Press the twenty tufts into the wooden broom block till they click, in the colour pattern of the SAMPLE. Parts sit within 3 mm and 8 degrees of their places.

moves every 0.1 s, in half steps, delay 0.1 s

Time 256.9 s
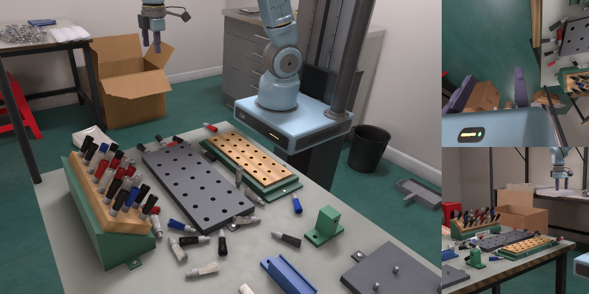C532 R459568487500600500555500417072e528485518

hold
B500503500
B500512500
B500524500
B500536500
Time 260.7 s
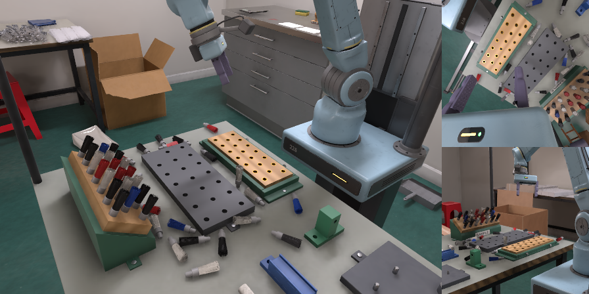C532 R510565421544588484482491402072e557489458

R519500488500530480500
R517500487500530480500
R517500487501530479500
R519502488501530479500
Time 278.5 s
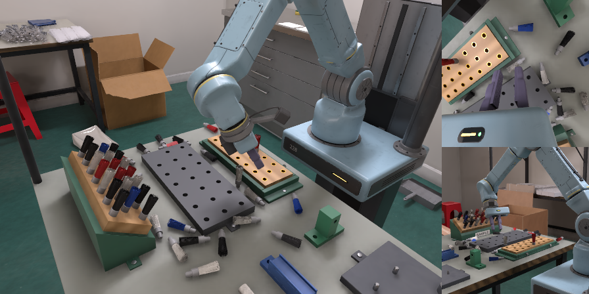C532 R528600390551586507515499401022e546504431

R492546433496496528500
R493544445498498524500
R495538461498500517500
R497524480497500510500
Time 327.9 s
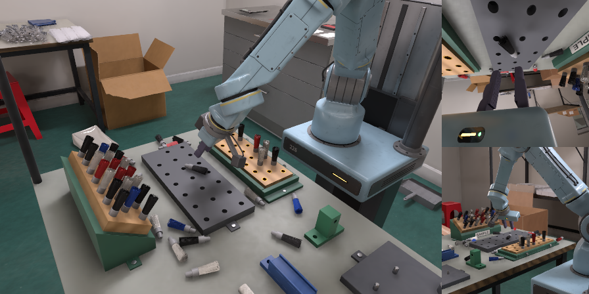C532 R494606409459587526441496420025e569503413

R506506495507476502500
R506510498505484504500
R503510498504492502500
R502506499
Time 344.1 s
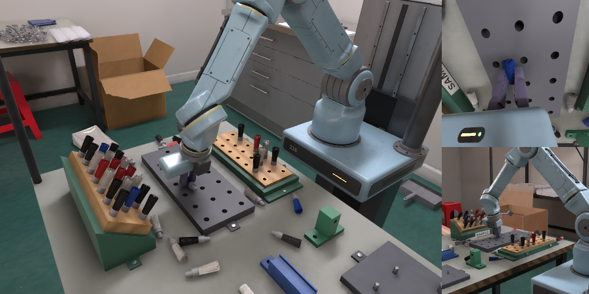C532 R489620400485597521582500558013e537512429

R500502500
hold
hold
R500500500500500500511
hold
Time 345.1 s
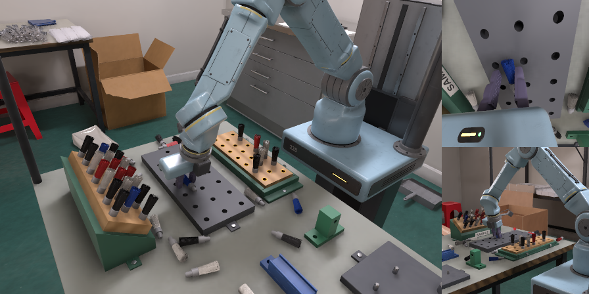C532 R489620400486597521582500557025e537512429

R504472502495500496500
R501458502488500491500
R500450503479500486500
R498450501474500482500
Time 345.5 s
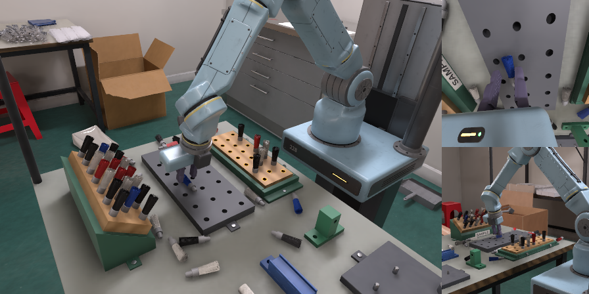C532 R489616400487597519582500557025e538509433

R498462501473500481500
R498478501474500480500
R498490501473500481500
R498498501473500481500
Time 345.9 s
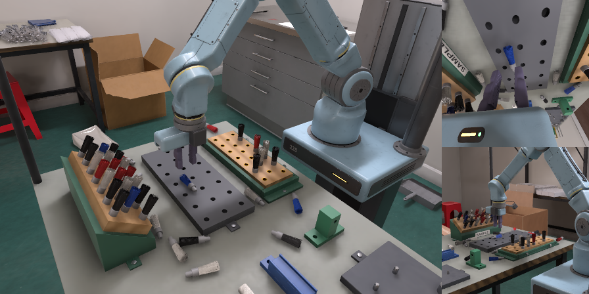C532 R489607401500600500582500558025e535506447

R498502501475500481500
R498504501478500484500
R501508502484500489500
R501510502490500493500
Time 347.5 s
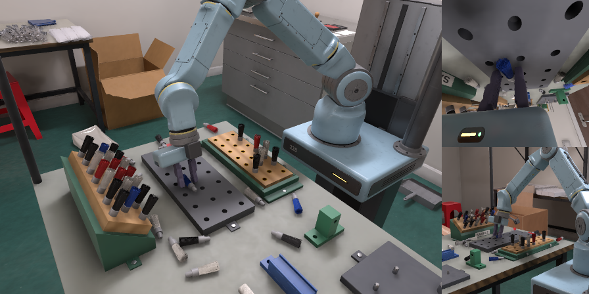C532 R491620399518595475581500559025e522516458

R500502500
R500502500500500500475
hold
hold
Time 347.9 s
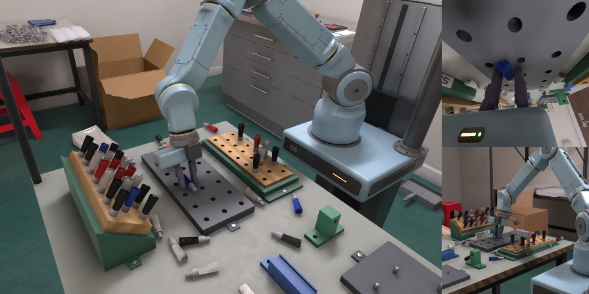C532 R491620399518595475581500559018e521517457

hold
hold
hold
hold
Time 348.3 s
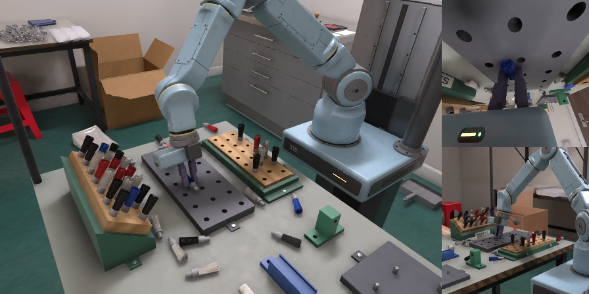C532 R491620399518595475581500559013e521517457

hold
R501482502
R504458502501500502500
R512442503508498507500
R518436504514498512500
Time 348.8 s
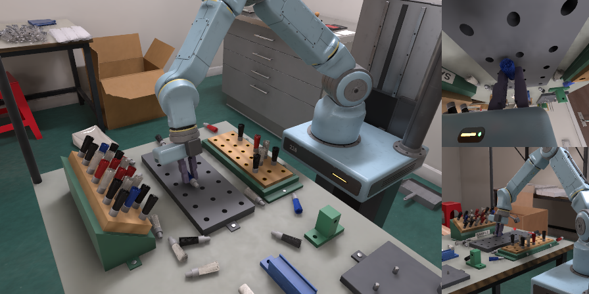C532 R491616399518595475581500558013e523514458

R528432506521496517500
R535434509524496522500
R540444509527496525500
R539458511527494525500
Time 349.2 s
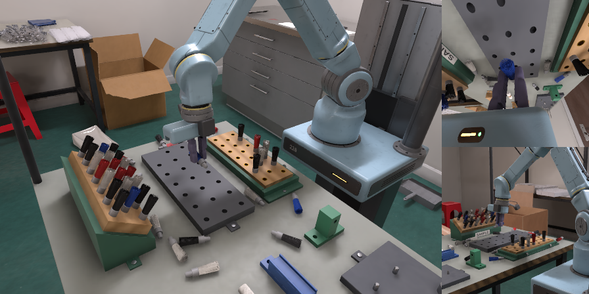C532 R497602401506599489580502560013e538501453

R537474512528494524500
R539486511528496524500
R537496509528496524500
R539498511527496522500
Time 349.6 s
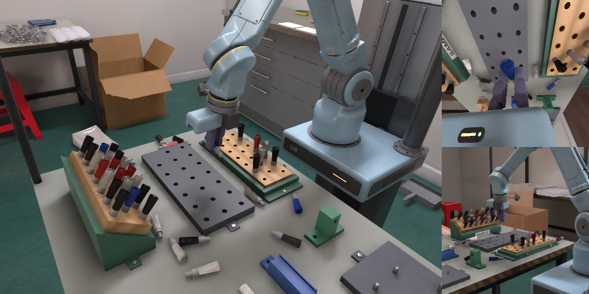C532 R504596403490599507577503564013e553494446

R539500511526496523500
R539500511527494525500
R537500509528494524500
R537500509528496524500
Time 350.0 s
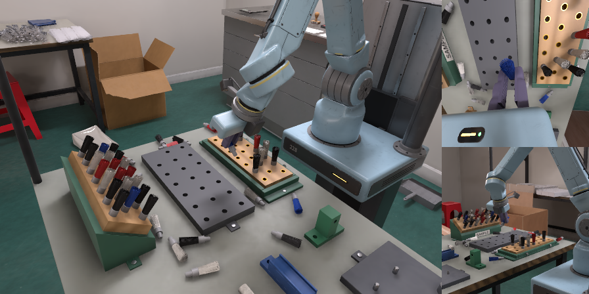C532 R513595405470591528574504567013e563492438

R537500512527496525500
R539500511527496525500
R539500511528496524500
R537500509528496524500
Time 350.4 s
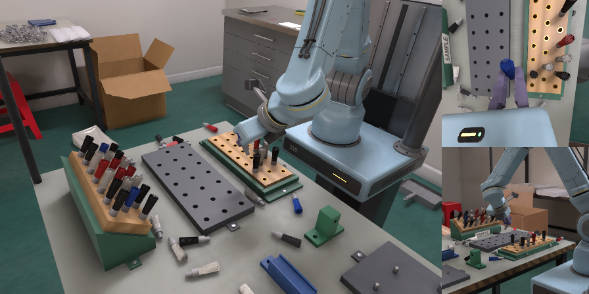C532 R521595408454577544571503570013e570492431

R537500509526494523500
R539500511526494523500
R537504512528496524500
R537510509528496524500
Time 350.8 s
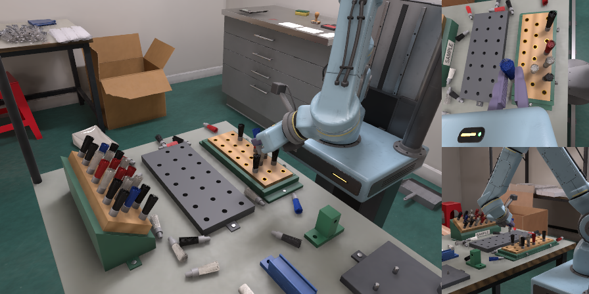C532 R530595410440558555568501574013e575495421

R533522507523496520500
R526534508518498517500e502546438
R516542505513498510500
R510544503508500507500
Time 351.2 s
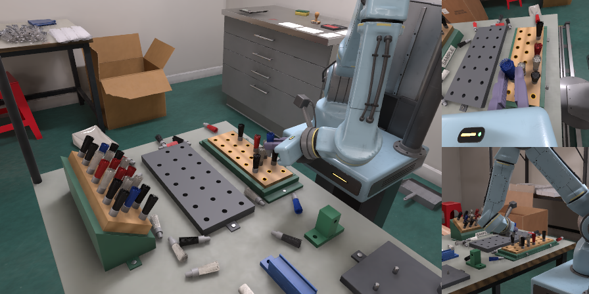C532 R537599411430537562566498575013e578504408

R506538501
R503532500
R500518500
R500506500
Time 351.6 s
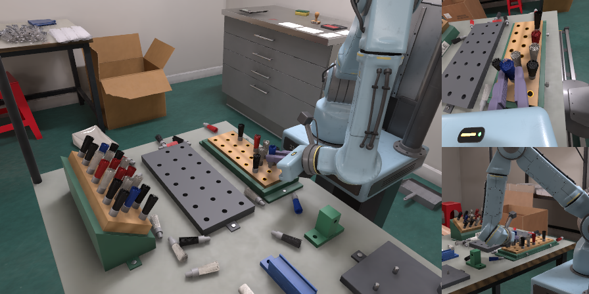C532 R538608412429532563566498575013e577512399

hold
hold
R499504498
R497508500
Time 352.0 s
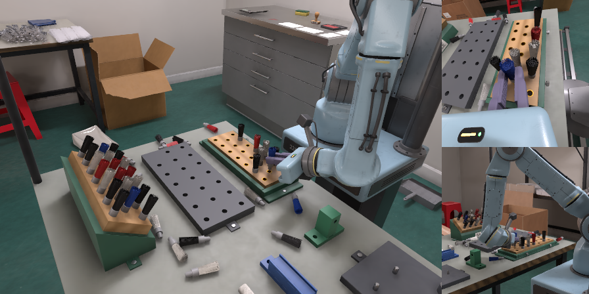C532 R538608412429533563566498575013e576512399

R498510501
R500512500
R502514499
R500518500
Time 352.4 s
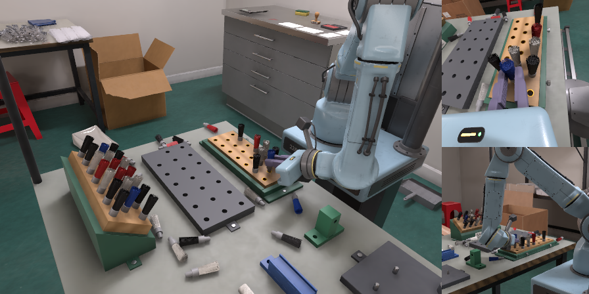C532 R538611412429533563566498575013e576514398

R500522500
R500522500
R500522500500498497500
hold
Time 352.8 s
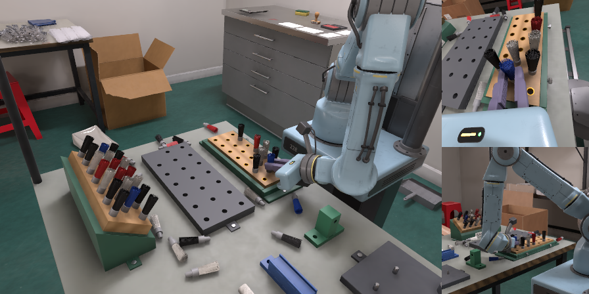C532 R538613412429531563566499575013e575517395

R500520500
hold
R500518500
R500510500
R500500500
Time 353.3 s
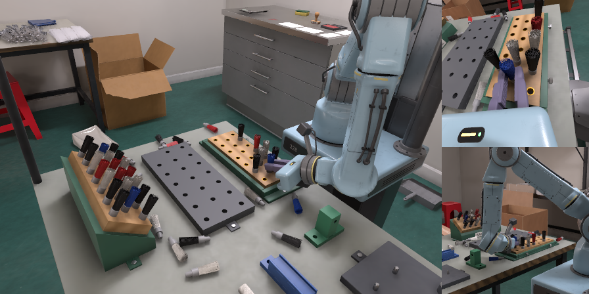C532 R538613412428530563566499575013e576518394

hold
hold
R502498499500500497512
hold
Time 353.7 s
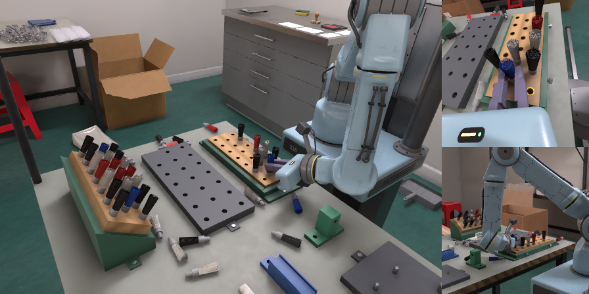C532 R538613412429532562565498576013e576517395

hold
hold
R500500500
R502496503
R504488505500500503540
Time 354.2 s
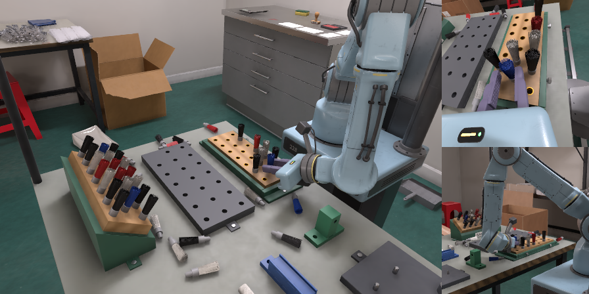C532 R538613412429533563566497576025e575516396

R504472505500500503540
R501458502500500500540
R497446500500498500540
R492438496502496499540
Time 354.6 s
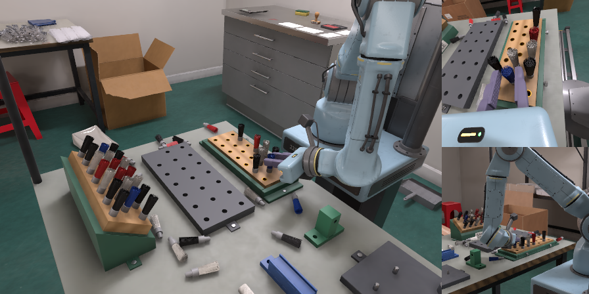C532 R539609413429532562565498576025e577511400

R480436490499490496540
R465442481498484491540
R451456472499476488535
R439474466497470487500
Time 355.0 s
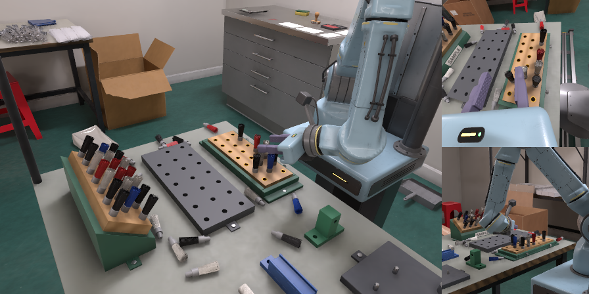C532 R534594410426535557560496580050e581500411

R434488463496466485500
R434496463498466484500
R434500460498468484500
R435502462497468482500
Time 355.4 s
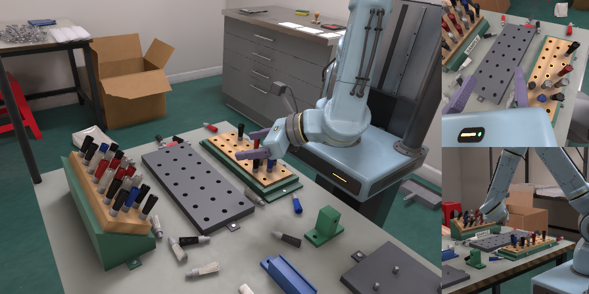C532 R521590403419545538539492592072e577496419

R434502463495466484500
R434502463495466484500
R434508460495466484500
R434516460497466482500
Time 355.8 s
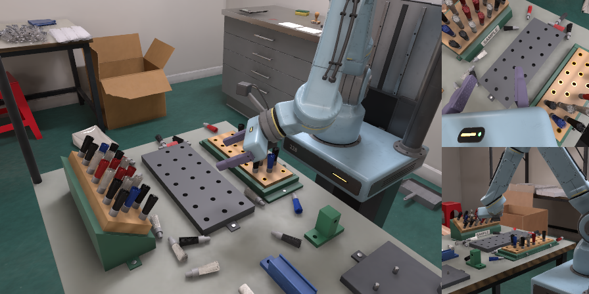C532 R506591395419555517515491598072e572494425

R435534462498468484500e445518507
R434550460496468485500
R435560462495468484500
R438562462497468482500
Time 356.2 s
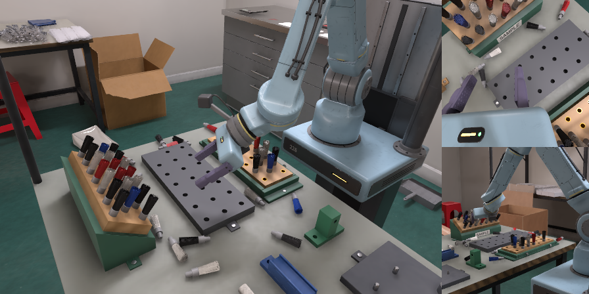C532 R494596388423564500493492599072e561498426

R440560465498470484500
R448554469497474487500
R464542477495480491500
R478534484497488492500
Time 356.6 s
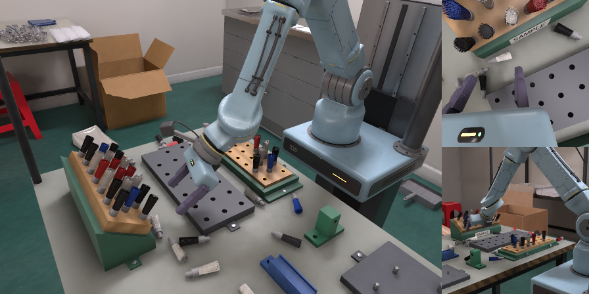C532 R479609379434573480468497595072e546507425

R490520493499494496500
hold
R500500500
hold
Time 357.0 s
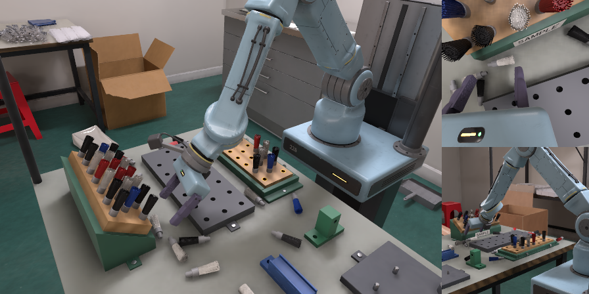C532 R476614377438575476463499593072e541510426

R497504500
R486518495498496501500
R474532490498492501500
R474536490500494500500
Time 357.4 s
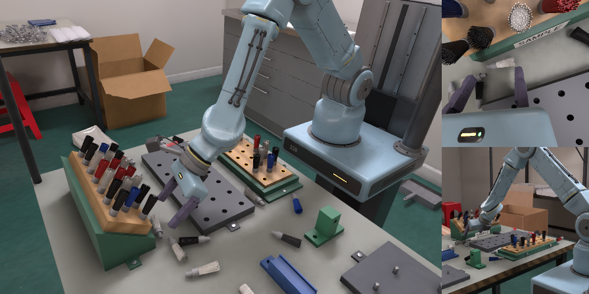C532 R474616377438574474461499592072e539512426

R480532490
R487528493
R489522496
R496514498
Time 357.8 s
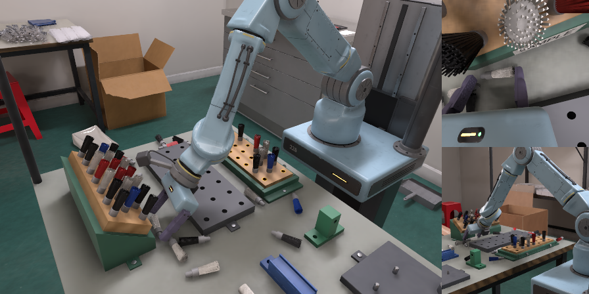C532 R470623375439574473459499591072e533518425

R499506498
hold
hold
R500500500500498500486
hold
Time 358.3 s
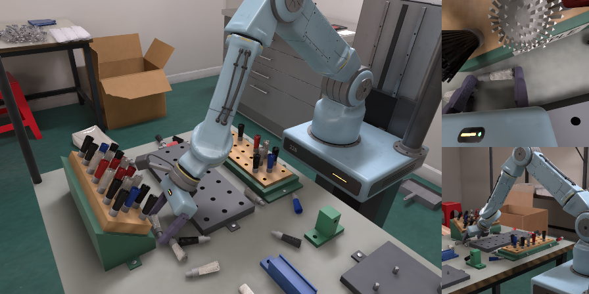C532 R470624374439574473459499591072e532520425

hold
hold
hold
R500500500500500500495
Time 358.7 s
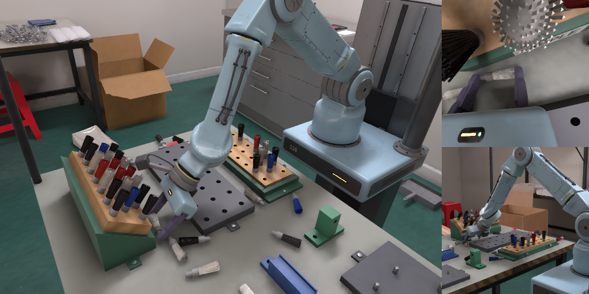C532 R470624374439574472458499591061e532520425

hold
hold
R501484502
R504468505500502500500
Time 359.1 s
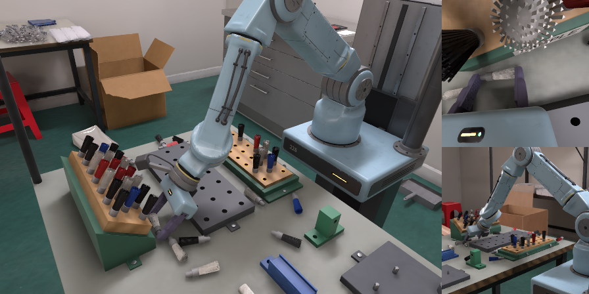C532 R470624374439574472458499591061e532520425

R511464517500510500500
R519472528500518500500
R529482544500526500500
R536490556500534500500
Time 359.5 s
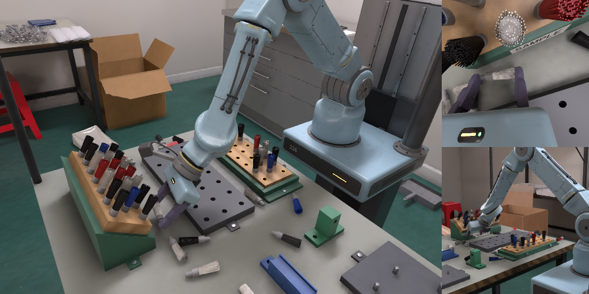C532 R472618378437574477464500593061e537514425

R536496560500536500500
R538500559502536499500
R539502561502536499500
R535500559500534500500
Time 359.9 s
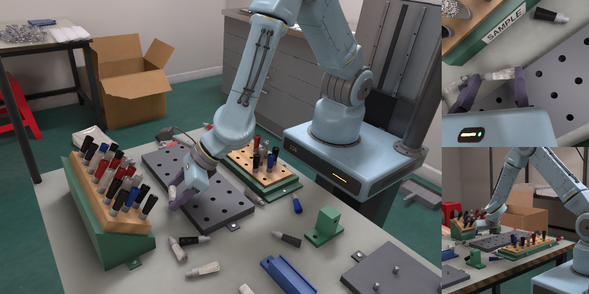C532 R479616389434574491486500599061e544509425

R533502553500532500500
R530504545500528500500
R522510531500520500500
R514512522502512499500
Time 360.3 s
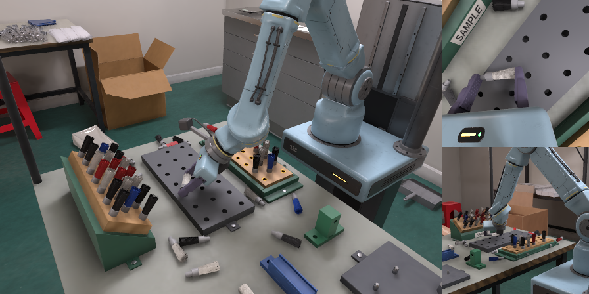C532 R487617402434574509513500599061e547506425

R506514511502506499500
R502510503
R500506500
hold
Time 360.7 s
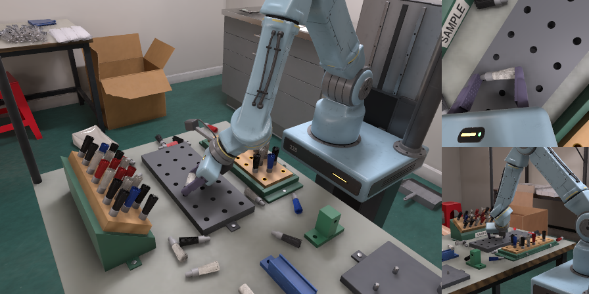C532 R489619405435575513519499598061e546507424

hold
R500502500500500500511
hold
hold
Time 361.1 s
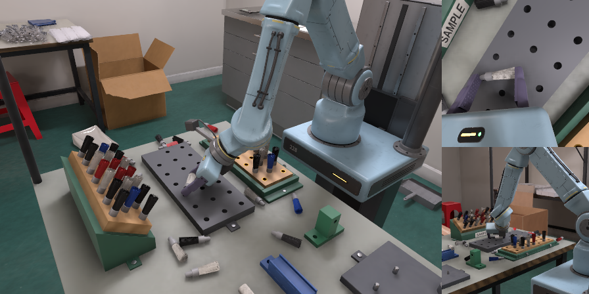C532 R489619405434574513519500598066e546507424

hold
R500496500
R501492504
R502482506499504498500
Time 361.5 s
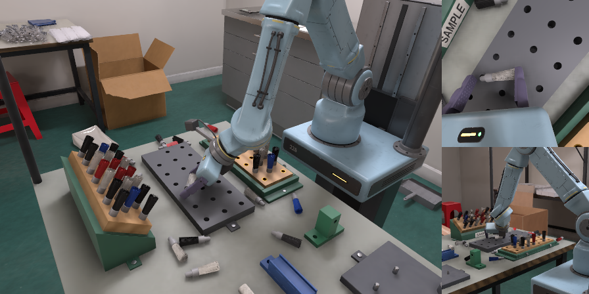C532 R489619405434574513519500598072e546507424

R501466504494510495500
R500456500488516491500
R502452499483522488500
R503460498480524487500
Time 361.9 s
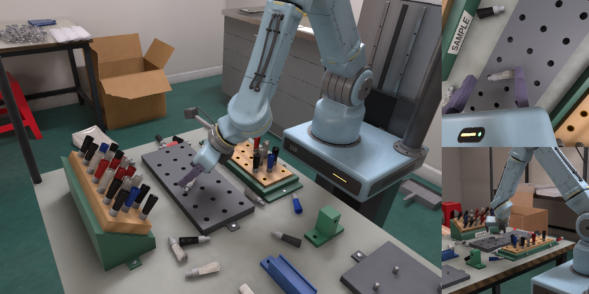C532 R490612406439578514528505596072e549503429

R503474498479526486500
R502488496479526486460
R500496497479526486460
R502500499479526486460
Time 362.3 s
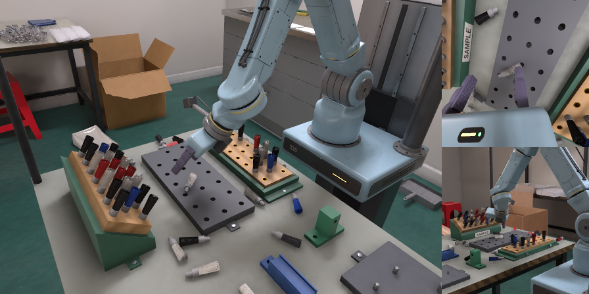C532 R490607405450586512547515587069e550499436

R500502497481526485460
R502502496481528485500
R503500498479526486500
R503500498479526486500
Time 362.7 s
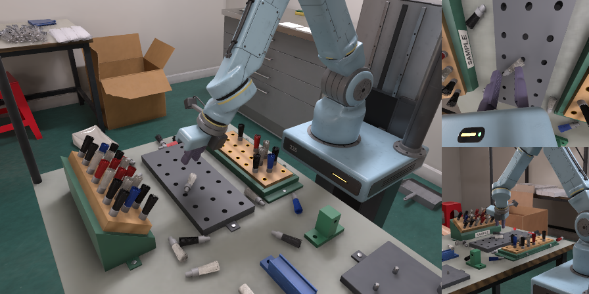C532 R491607404460591508563521575025e547499441

R500500497479526486500
R502502496479526486500
R503502498479526486500
R502500496479526486500
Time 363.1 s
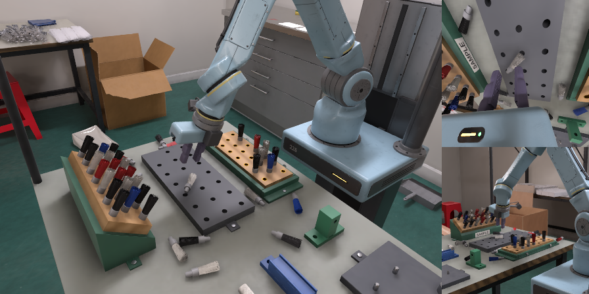C532 R491607404471596500579524557025e544499447

R502500496479526486500
R502500496481526485500
R500500497481526485500
R500500497479526486500
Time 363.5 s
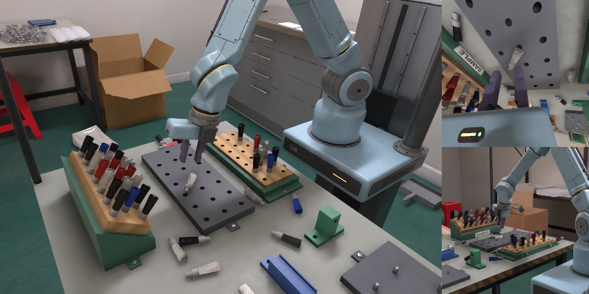C532 R492607403480598490591522536025e540500453

R502500496479526486500
R502500496479526486500
R499500496479526486500
R500498497479526486500
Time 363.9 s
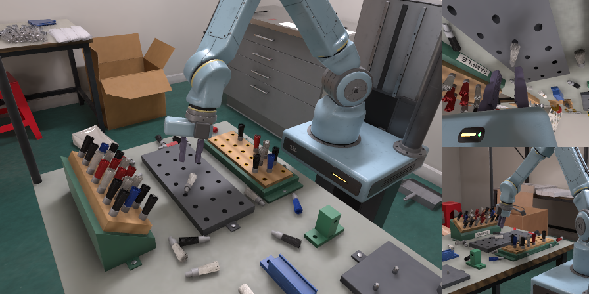C532 R492607402487597478598516514025e537502459

R502498496479526486500
R502500496482524486500
R500502497483522488500
R500506497485518491500
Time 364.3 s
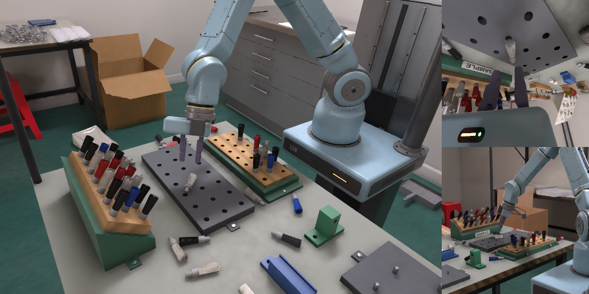C532 R492607401492593464599505491025e533503466

R502510499491512495500
R500510497495506496500
R500506500
hold
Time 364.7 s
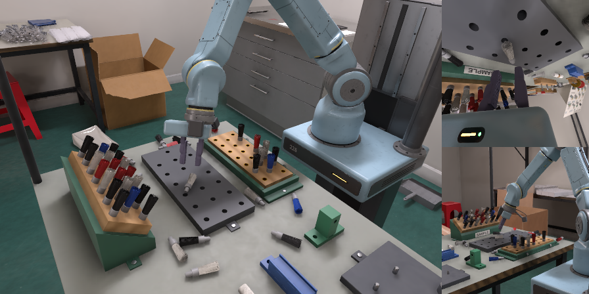C532 R492608401493591459598500483025e531505469

R500500500500500500500
hold
R499510496500502500500
R501530489500504500500
R501542484500504500500
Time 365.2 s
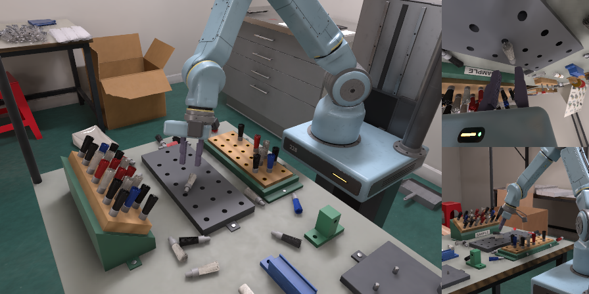C532 R492609400492591459598500482025e530506469

R499540486
R497532490
R498530491
R499522496
